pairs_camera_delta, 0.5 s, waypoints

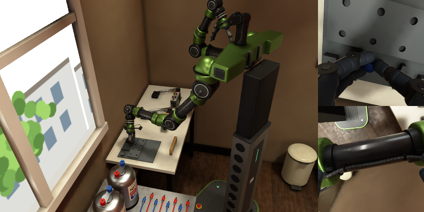R 407 -420 1789, 5 82 57, -71 -37 60, 126, tips 0 -75 146, 12 74 147, -12 74 147. L -197 247 2011, 5 80 60, -12 61 -79, 2, tips 0 11 145, 12 -4 145, -12 -13 147. Base. Camera 2261, -5 -82 -58

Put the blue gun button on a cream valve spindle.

R: position x=+1 y=+0 z=+0 rotation rx=+0.0 ry=+0.0 rz=+0.1 | L: position x=+108 y=-96 z=+21 rotation rx=+1.6 ry=+29.2 rz=+20.2 grip=-2 thumb thumb_x=+0 thumb_y=-4 thumb_z=-2 index index_x=+0 index_y=+0 index_z=+0 middle middle_x=+0 middle_y=+8 middle_z=-3 | base forward=+0 left=+0 turn_left=+0.0
